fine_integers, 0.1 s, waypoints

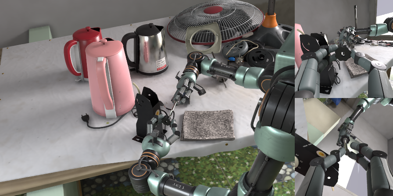R 511 -72 167, -15 98 -11, -64 -1 77, 7, tips 0 -4 144, 12 22 147, -12 17 146. L 493 34 162, 17 -98 12, -97 -19 -17, 24, tips 0 21 145, 12 -21 146, -12 -20 146. Camera -47 902 1004, 47 -66 -58, -85 -52 -9
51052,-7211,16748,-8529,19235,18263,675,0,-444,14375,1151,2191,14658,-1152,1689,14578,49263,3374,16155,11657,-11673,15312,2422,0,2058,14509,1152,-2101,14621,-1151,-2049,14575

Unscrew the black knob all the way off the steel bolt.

50895,-9693,16724,-7650,18653,18329,0,0,1184,13484,1151,2226,14667,-1152,-772,13448,50267,3360,16413,11280,-12442,14468,1027,0,-820,13205,1151,381,13632,-1152,232,13688
